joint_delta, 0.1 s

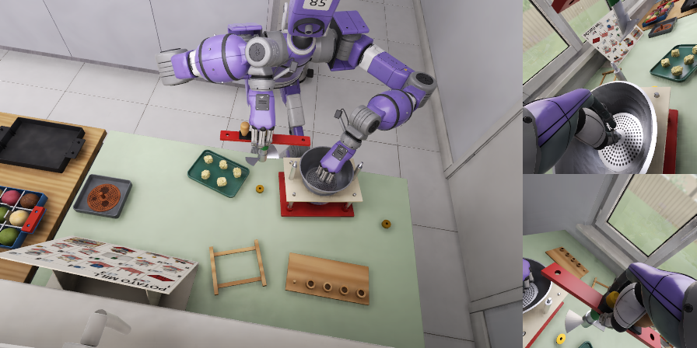R joints 156 54 -79 110 84 -101 62, 515 -215 334, 0 0 -100, 98 -18 0, 23, tips 15 26 124, 21 64 125, 4 64 124, -12 64 121. L joints 128 35 -83 103 82 -61 18, 549 -4 143, -1 -1 -100, -60 80 0, 6, tips 15 -37 125, 22 -61 126, 4 -57 125, -13 -53 122. Torso joints 253. Base. Camera 1046 -386 1034, -50 17 -85, 21 98 7

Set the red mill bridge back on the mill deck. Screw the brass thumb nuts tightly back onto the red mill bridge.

R499500500500500500500485t500519494i500490497m500493497r500498500 L552489529474559452485509t500506500i500495500m500494500r500493500 T502 B500500500
